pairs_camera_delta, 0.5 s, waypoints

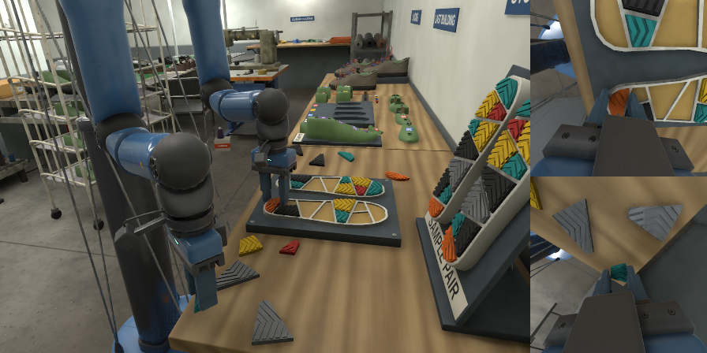R -99 183 549, 5 91 41, 55 32 -77, 30. L 25 50 849, 5 91 41, 88 16 -46, 36. Base. Camera 432, -5 -91 -41

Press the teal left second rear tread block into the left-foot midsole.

R: position x=+18 y=-27 z=+29 rotation rx=+0.1 ry=+3.5 rz=+1.6 grip=-6 | L: position x=+23 y=-18 z=+4 rotation rx=+0.4 ry=+6.5 rz=+2.9 grip=+8 | base forward=+0 left=+0 turn_left=+0.0
